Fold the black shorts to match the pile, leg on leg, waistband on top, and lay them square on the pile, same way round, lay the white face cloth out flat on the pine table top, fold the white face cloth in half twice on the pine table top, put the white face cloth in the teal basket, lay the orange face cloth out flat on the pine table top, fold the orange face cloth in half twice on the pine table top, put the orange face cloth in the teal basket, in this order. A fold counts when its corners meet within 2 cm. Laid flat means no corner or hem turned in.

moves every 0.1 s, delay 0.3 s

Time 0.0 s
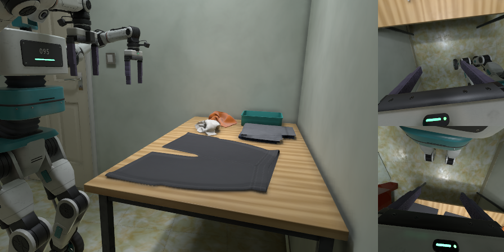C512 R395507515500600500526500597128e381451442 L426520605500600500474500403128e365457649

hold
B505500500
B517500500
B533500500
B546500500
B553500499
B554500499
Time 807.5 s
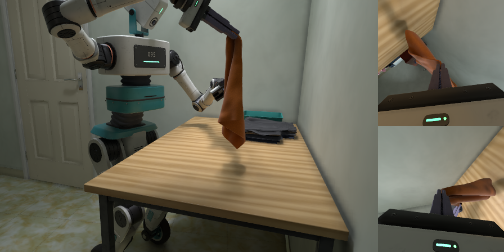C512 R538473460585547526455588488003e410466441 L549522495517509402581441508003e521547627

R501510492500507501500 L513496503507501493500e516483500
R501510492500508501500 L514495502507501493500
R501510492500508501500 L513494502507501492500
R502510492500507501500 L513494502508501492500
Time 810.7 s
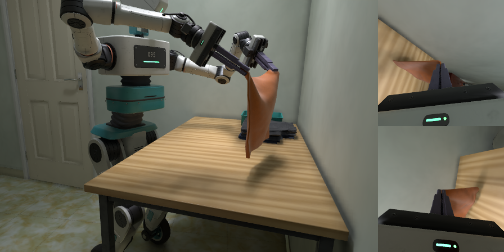C512 R545500444578553467451585520003e420458446 L582500494534553422521415452003e550506609

hold
hold
hold
hold
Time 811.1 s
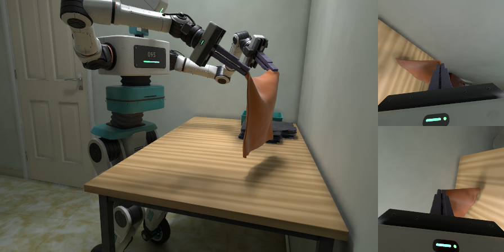C512 R545500444578553467451585520003e420458446 L582500494534553422521415452003e550506609

hold
hold
hold
hold
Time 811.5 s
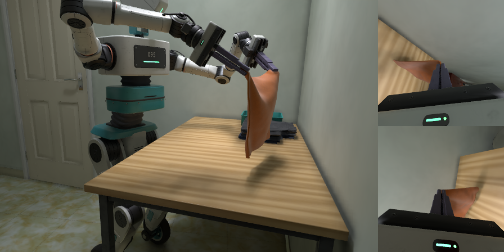C512 R545500444578553467451585520003e420458446 L582500494534553422521415452003e550506609

hold
hold
hold
hold
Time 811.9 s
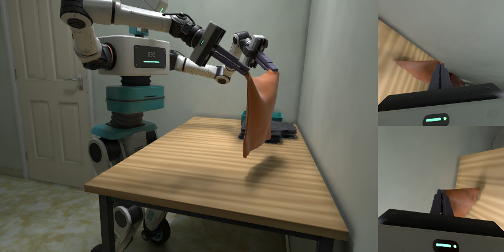C512 R545500444578553467451585520003e420458446 L582500494534553422521415452003e550506609

hold
hold
hold
R502501498e502496502 L502501499
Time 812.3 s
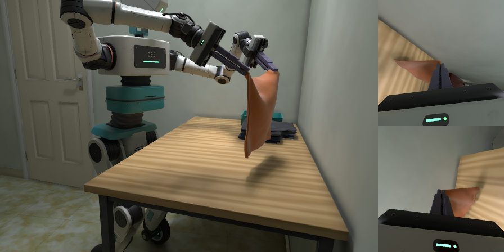C512 R545500444578553467451585520003e420458446 L582500494534553422521415452003e550506609

R504503496500501500500e504497502 L505503498
R506505494 L508506496
R508507492 L510508495
R510510491500501500500 L512509493
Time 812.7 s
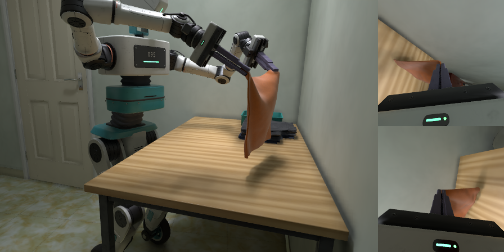C512 R545500443578553467451585520003e420458446 L583500494534553422521415452003e550505609

R510512490 L513511493
R509515490500502500500 L512515495
R507516491 L510516496
R503517496500501500500 L505518499501500500500
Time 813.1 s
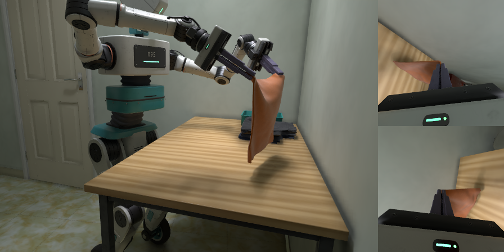C512 R549504440578553466451585521003e423459446 L588504491534553422521415452003e549506607

R498517500501501501500 L499518502e499505506
R492516505 L493516506501500500500
R488514508 L488513509
R486513510501500502500 L486512510502501501500
